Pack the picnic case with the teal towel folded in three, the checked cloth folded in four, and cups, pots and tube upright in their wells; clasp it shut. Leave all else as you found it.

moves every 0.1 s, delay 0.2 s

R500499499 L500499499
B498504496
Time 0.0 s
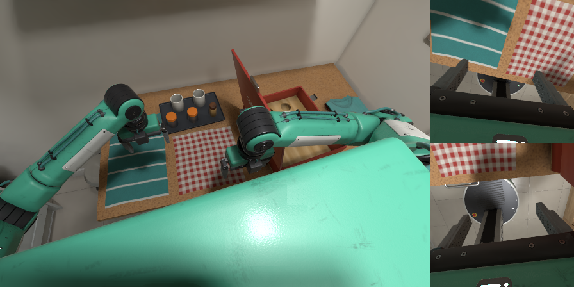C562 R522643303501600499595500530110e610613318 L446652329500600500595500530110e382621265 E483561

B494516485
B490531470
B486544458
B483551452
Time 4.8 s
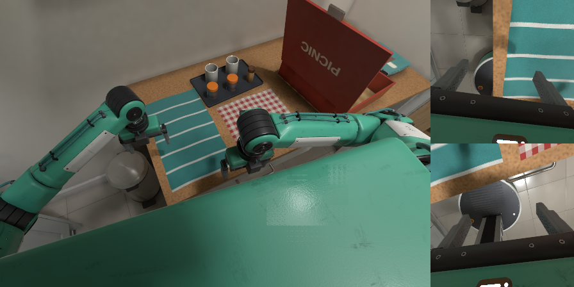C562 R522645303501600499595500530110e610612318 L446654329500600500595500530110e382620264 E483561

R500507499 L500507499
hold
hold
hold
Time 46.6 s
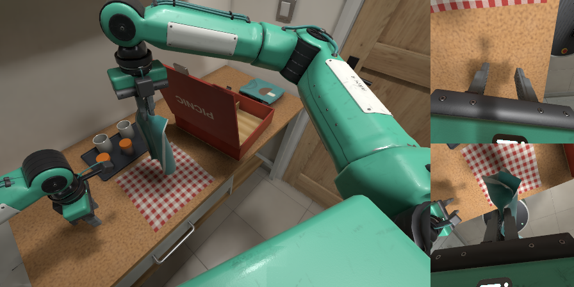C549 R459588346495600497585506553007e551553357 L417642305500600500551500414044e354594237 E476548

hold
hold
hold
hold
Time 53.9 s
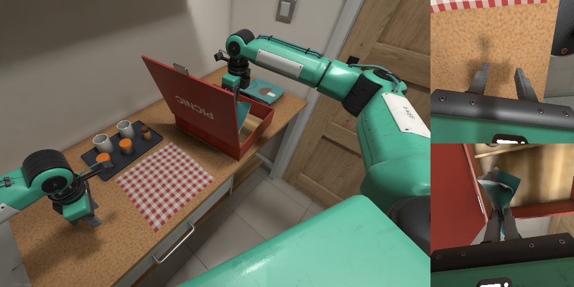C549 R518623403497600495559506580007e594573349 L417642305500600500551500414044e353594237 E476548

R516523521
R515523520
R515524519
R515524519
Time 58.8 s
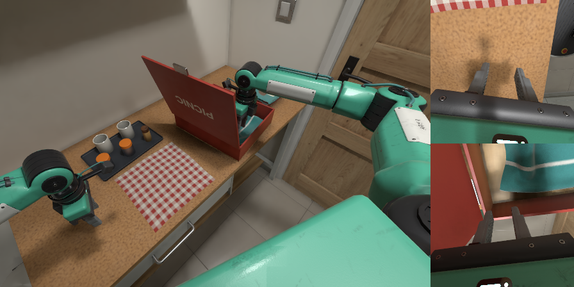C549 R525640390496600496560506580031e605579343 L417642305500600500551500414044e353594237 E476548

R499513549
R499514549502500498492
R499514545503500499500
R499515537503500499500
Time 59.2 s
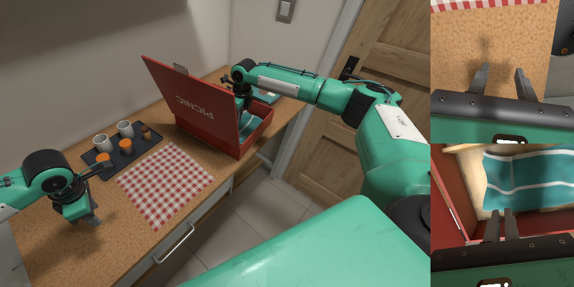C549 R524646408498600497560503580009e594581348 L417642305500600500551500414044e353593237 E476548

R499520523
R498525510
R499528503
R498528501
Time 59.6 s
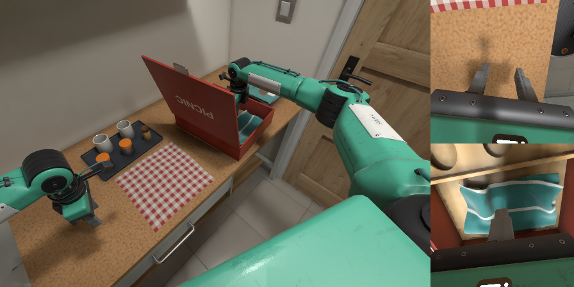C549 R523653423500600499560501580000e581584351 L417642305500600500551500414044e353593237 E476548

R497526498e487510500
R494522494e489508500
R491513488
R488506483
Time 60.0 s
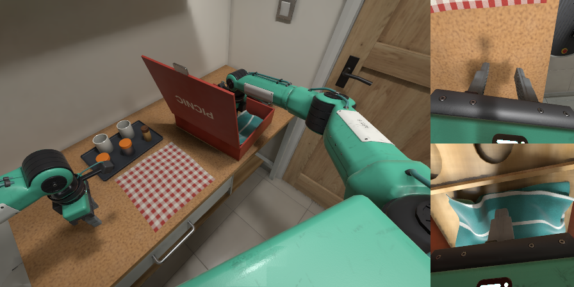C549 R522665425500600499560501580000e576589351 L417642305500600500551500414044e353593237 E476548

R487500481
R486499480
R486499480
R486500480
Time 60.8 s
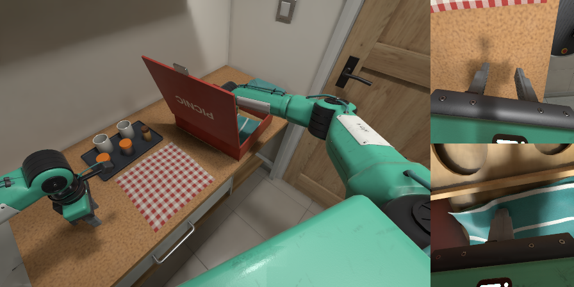C549 R512670411500600500560500580000e579592350 L417642305500600500551500414044e353594237 E476548

R501469489e510486502
R508460490500500500514e515481502
R518458485e525481498
R525461477500500500529e533483493
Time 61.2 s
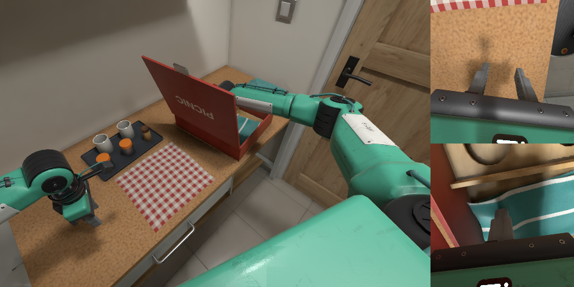C549 R509663405500600500560500580000e582589349 L417642305500600500551500414044e353594237 E476548

R529466473
R528471474499500500509
R523478478
R517483483
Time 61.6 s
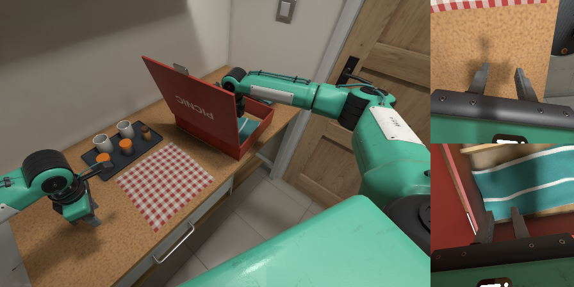C549 R518647397500600501560499580029e597582347 L417642305500600500551500414044e353594237 E476548

R510490490
R504496496
hold
hold
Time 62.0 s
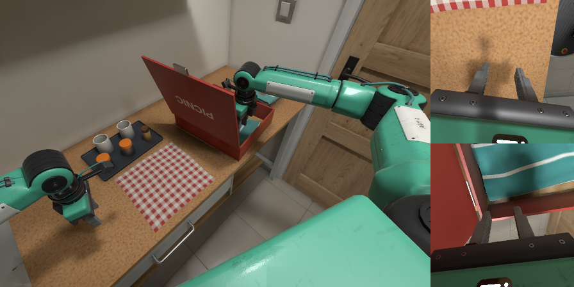C549 R526640390500600500560500580038e606578343 L417642305500600500551500414044e353594237 E476548

R509501491 L501500508500506500500
R520503484500501500500 L503501518501513500500
R530505477 L504502523501516500500
R533505472501502500500 L504502524501516500500
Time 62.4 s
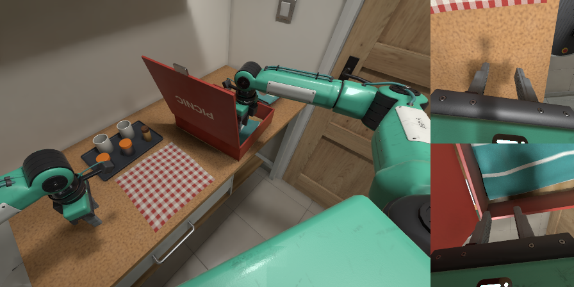C549 R527640389500600500560500580038e607578342 L417643306500600500548500413044e354594238 E476548

R530506464 L503502524500516500500
R522508458500502500503 L502502524501516500500
R506509453500502500500e516496486 L503502524501517500500
R489508452500502499500 L503502524501517500500
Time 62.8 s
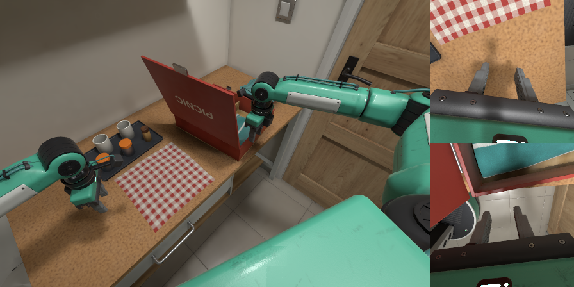C549 R540642378500600501561499579038e620577332 L418644316500600500527500404044e357594246 E476548

R477507454500502499500 L502502524501516500500
R471507456 L502502524501516500500
R468507457500501500500 L503502524501516500500
R466507460500502500500 L503502524501516500500
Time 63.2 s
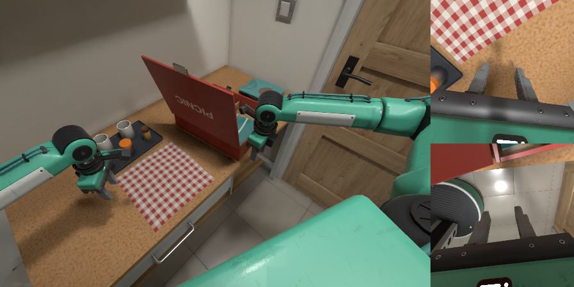C549 R537646359501600501564498577041e624577329 L419645327500600501503501400044e361593254 E476548

R462506464 L503502523501516500500
R458505469500502500500e461518523 L503502523501516500500
R453505475 L502501524501517500500
R451505481500502500503 L502501524501517500500
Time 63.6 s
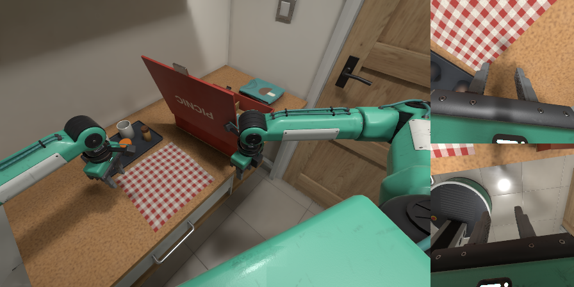C549 R523649342501600502566498575041e615584335 L421646338501600501479501402044e365592262 E476548

R450505484 L503502524501516499500
R450504485500501500500 L503502524501516500500
R453503487501501500500 L503501524501516500500
R459503488501502500500e453511509 L503501523501516500500
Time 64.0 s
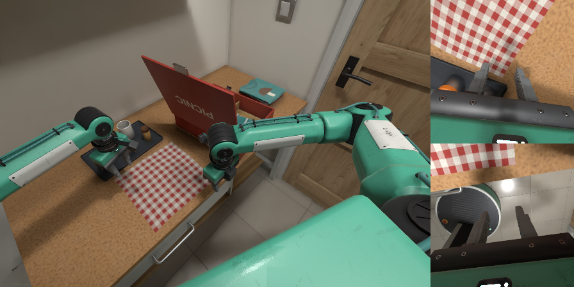C549 R504652334502600501568498574044e594592344 L422647348502600501456502410044e371591269 E476548

R466502490e462506507 L503502522501515500500
R474501493e472505504 L503501519501513500500
R486500496 L502500511501508500500
L501499503
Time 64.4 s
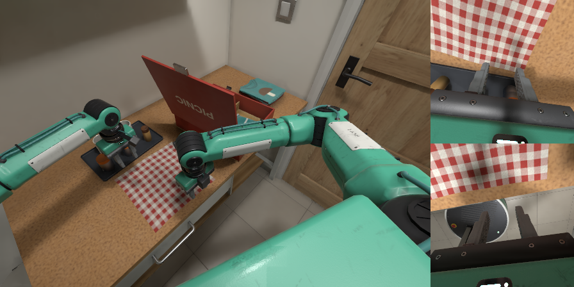C549 R486653329503600502569497572044e575597348 L423648358502600502436502423044e377590276 E476548

hold
R501499498
B499501500
B495507500
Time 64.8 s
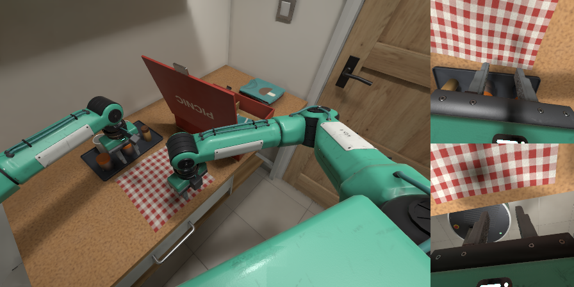C549 R482653328502600502569497572044e571598349 L424648361502600502431503428044e379589278 E476548

B487520499
B479533499
B474541500
B472544500
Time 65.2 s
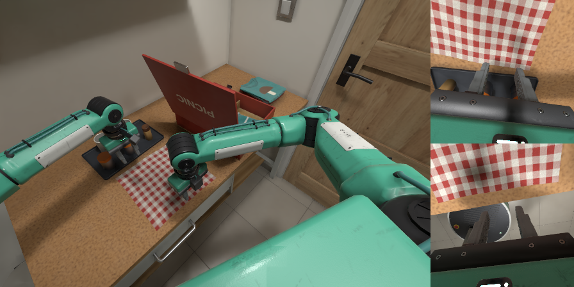C549 R482654327502600502569498572044e570598347 L423649360502600502431502428044e377589275 E476548

B473541500
B479532500
B488518500
hold
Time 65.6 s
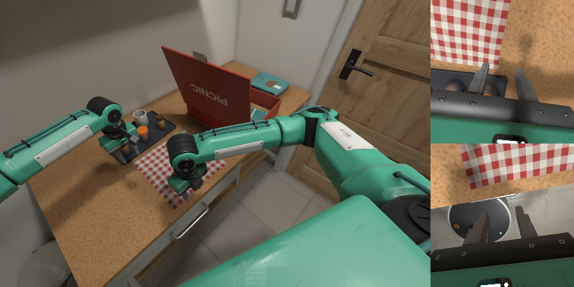C549 R483653328502600503569497572044e572598350 L424648362502600503431503428044e380589279 E476548

hold
R502500501
hold
hold
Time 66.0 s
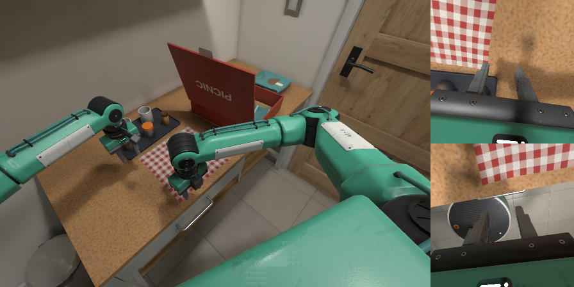C549 R482654329502600502569497572044e571598349 L424649362502600502431503428044e379589278 E476548

hold
hold
hold
hold
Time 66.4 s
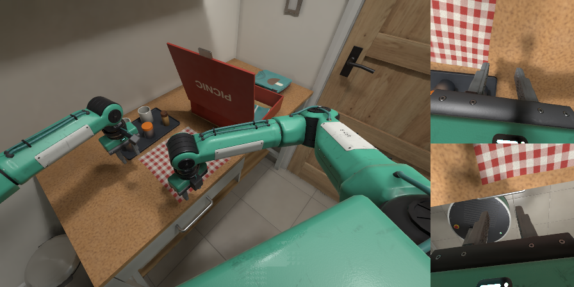C549 R482653328502600502569497572044e571598349 L424648362502600502431503428044e379589278 E476548

hold
R492504502 L501507504
R484510506 L501515510
R477516510 L502523515
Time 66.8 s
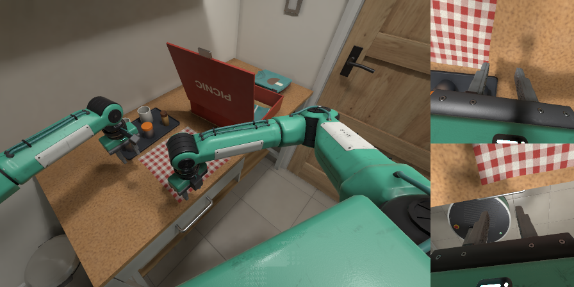C549 R482654328502600502569497572044e571598349 L424648361502600502431503428044e379589278 E476548

R473519512 L503526517
R474519511 L503526517
R478517509 L503522516
R482515507 L503517513
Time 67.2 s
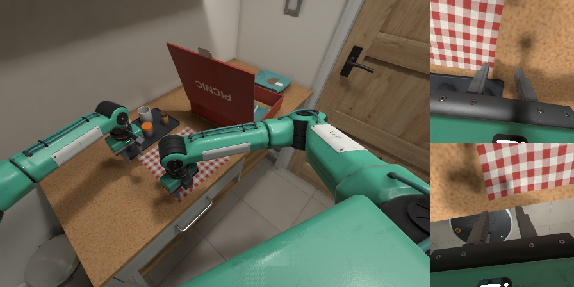C549 R474660332502600502569497572044e563601348 L425657367502600502431503428044e385593281 E476548

R487511505 L502512509
R493506502 L501506505
hold
hold
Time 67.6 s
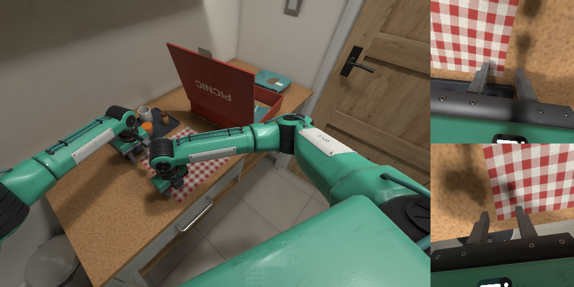C549 R466667336502600502569497572044e556604347 L426666373502600502431503428044e393596285 E476548

hold
hold
R503505498 L500505498
R504510497 L501510498
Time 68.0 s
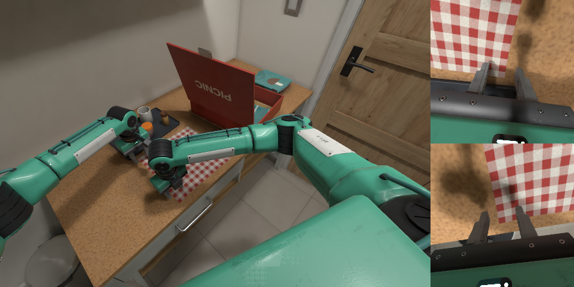C549 R465667336502600502569497572044e555604347 L426666374502600502431503428044e394596286 E476548

R504511497 L501511498500501500500
R502510499 L501509499
R501510499500501500500 L501510498
R500509499 L501509498
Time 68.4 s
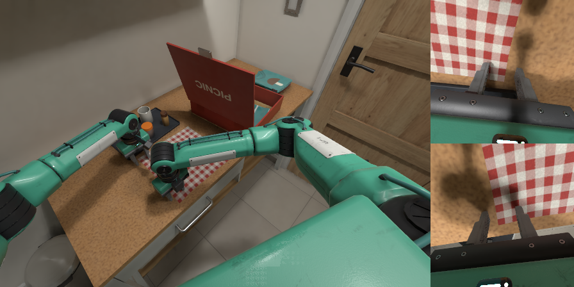C549 R466671335502600502569497572044e556606346 L426670374502600502431503428044e395597285 E476548

L500505499
L500504499
hold
hold
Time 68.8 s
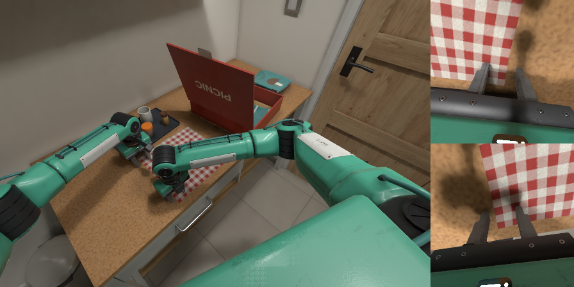C549 R466673336502600502570497572044e556607346 L426672374502600502430503428044e396599286 E476548

R502504501 L501504500
R503504502501500499491 L503503502500500499492
R505504504 L504503503501500499500
R506504505501500499486 L504503503501500499490
R507504506 L505503504
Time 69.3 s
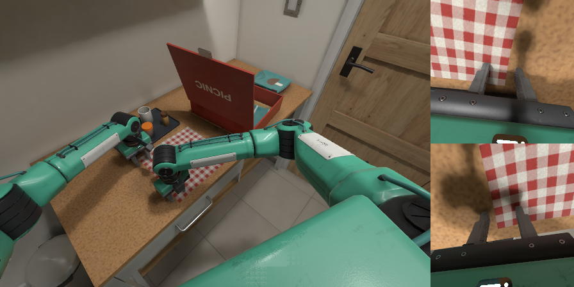C549 R466673336502600502569498572040e557607346 L426672375502600502430503428037e397599287 E476548

R506504505502500499490 L506503505501500499490
R506504505502500498490 L506503504502500498500
R505504503502500498493 L504503502502500498492
R505504504502500498500 L504504502502500498500
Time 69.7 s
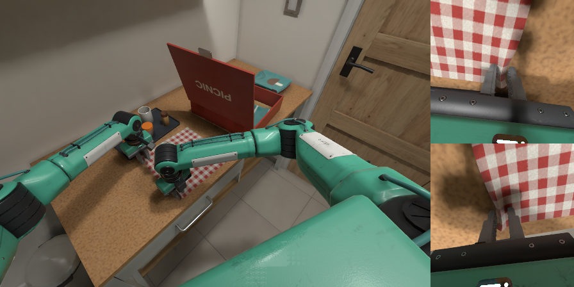C549 R468673338502600503569496572016e558607347 L428672376503600503431504428016e398599288 E476548

R505504504502500498500e498496502 L503504502501500498503
R504504502502500498495 L503504501501500499495
hold
hold
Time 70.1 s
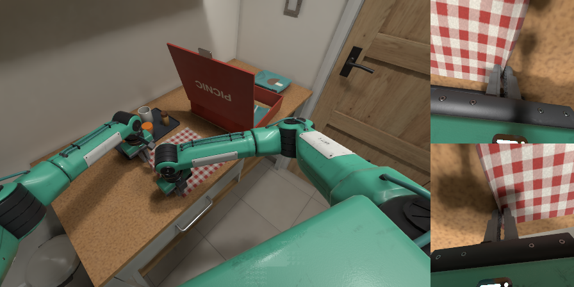C549 R469673339504600505569494572007e558606347 L429672378505600505431507428009e398599288 E476548

hold
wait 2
R502501501 L502501499
R502495501 L501495499
R499491498 L499491497
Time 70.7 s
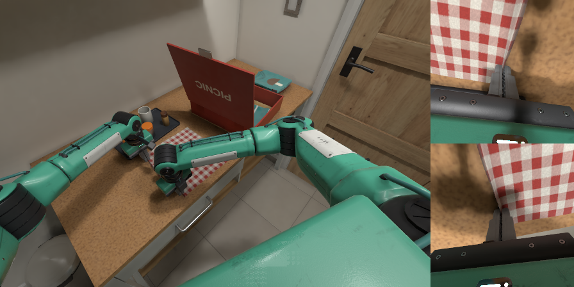C549 R469673339505600506569492572002e557605347 L429672378505600506431508428002e398599287 E476548

R495488493 L495488493
R494491491 L493490491e490494497
R496495494
hold
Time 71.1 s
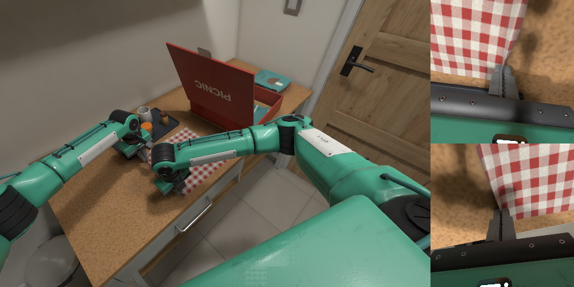C549 R468670337506600506569492572002e556604347 L427669375505600506431508428002e395598285 E476548

L501500499
hold
hold
hold
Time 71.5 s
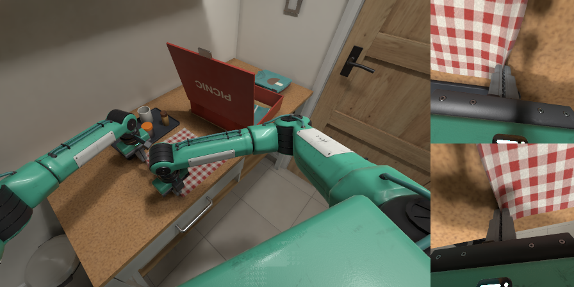C549 R467670336506600506569492572002e555604347 L427668375505600506431508428002e393597284 E476548

R500500499 L499499498
hold
hold
hold
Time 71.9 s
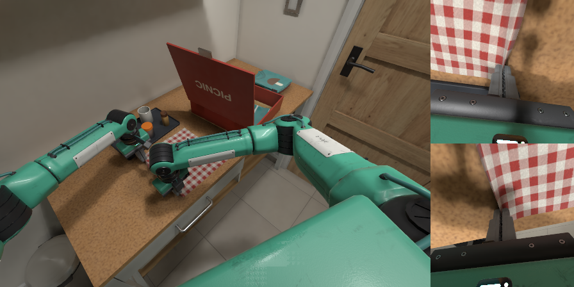C549 R467670336506600506569492572002e555604347 L427668375505600506431508428002e393597284 E476548

R494499492 L495499493
R488499486 L488499486
R482499481 L482500481
R479500478 L479500477
R476500474 L477499474
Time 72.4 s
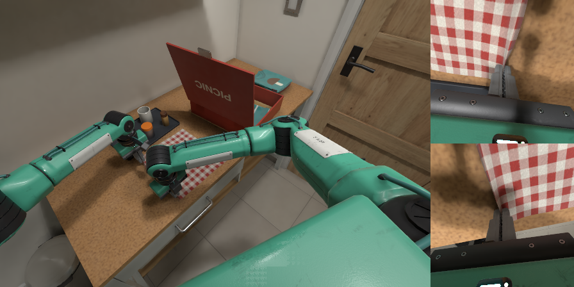C549 R465670333506600506569492572002e552605346 L424668372505600506431508428002e389598282 E476548

R474499471 L474499471
R472499468e466505491 L472499469
R471499467 L471499467
R471499468 L470499467
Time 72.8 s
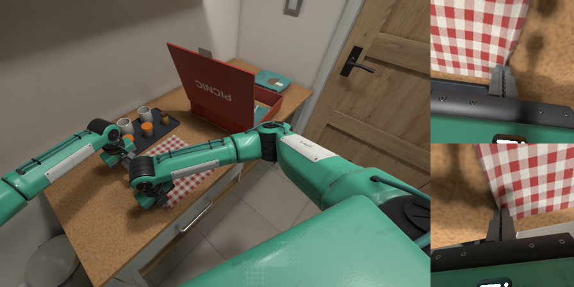C549 R455670324506600506569492572002e541608344 L415668362505600506431508428002e378598272 E476548

R471499468 L471500468e476496471
R471499468 L471499468e477494471
R471499467500500501500 L471499468
R471499467 L471499467
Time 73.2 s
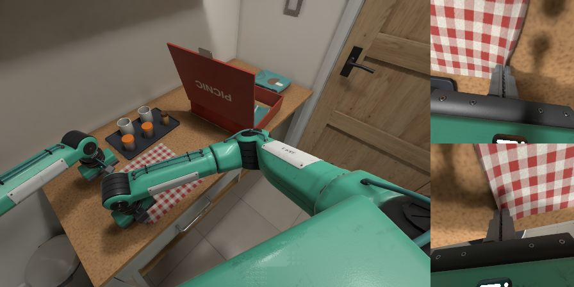C549 R443670310506600506569491572002e527611338 L402669349505600506431508428002e367598259 E476548

R472499469 L472499468
R475499471e469500482 L475499471
R477500474 L477499474
R481499478 L481499478
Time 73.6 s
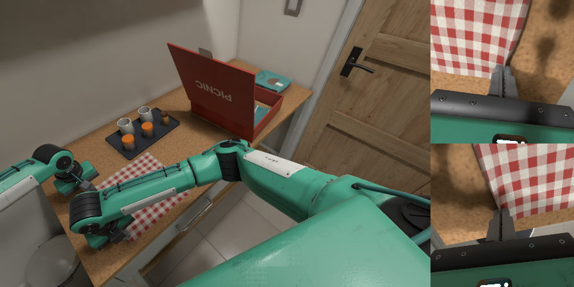C549 R431670297506600506569492572002e513613330 L390669335505600506431508428002e358595245 E476548

R484499481 L484499482
R488499485 L488499485
R491499489 L491499489
L495499494
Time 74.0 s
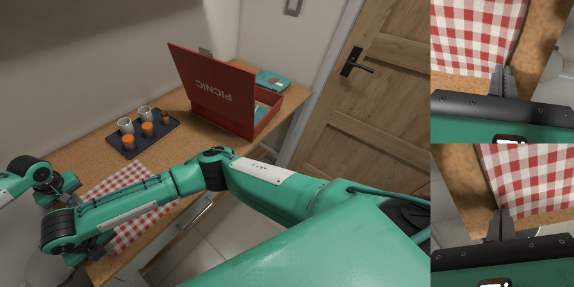C549 R422670287506600506569492572002e503612323 L381668326505600506431508428002e353593235 E476548

R499499498
R501499500
hold
hold
